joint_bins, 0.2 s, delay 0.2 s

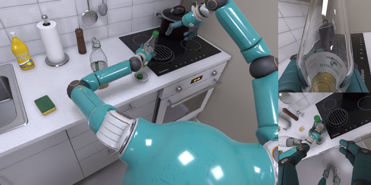R joints 121 28 -43 71 79 -94 138, 547 105 329, 39 40 -83, 42 -88 -22, 78, tips 0 -48 145, 12 46 146, -12 47 147. L joints 61 64 -40 104 7 -39 142, 704 237 134, 97 -19 -15, -23 -94 -27, 0, tips 0 7 141, 12 -10 141, -12 -8 141. Torso joints 445. Camera -249 137 736, 69 10 -72, 21 -97 7

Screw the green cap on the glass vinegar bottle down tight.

131 130 130 127 131 124 128 162 128 128 128 128 128 128 128 128 128 119 110 145 114 120 139 124 0 128 128 128 128 128 128 128 128 128 128
